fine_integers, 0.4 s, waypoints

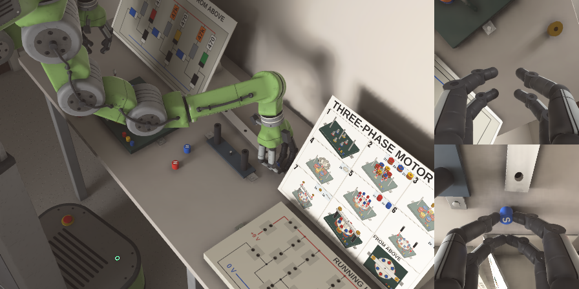R 440 -553 807, -6 -29 -95, 98 -20 0, 14, tips 19 -15 146, 18 15 146, -18 5 143, -18 -7 143. L 422 125 890, 0 0 -100, -65 76 -1, 24, tips 18 20 147, 18 -20 146, -18 -20 146, -18 20 146. Base. Camera -427 -1011 2005, 52 40 -75, 62 -79 0
44018,-55331,80700,22659,18573,-3444,1432,1881,-1519,14599,1842,1513,14596,-1842,482,14272,-1842,-718,14311,42237,12481,89014,-10837,29469,-91,2439,1826,2008,14695,1842,-2031,14621,-1842,-1988,14645,-1842,1964,14625,0,0,0

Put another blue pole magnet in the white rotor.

44178,-54839,83413,22608,18745,-3466,24,1881,-198,14111,1842,-371,13811,-1842,-548,13814,-1842,289,13862,42193,12510,88995,-10838,29472,-103,2431,1826,2075,14620,1842,-2137,14635,-1842,-1902,14670,-1842,1941,14616,-51,46,2
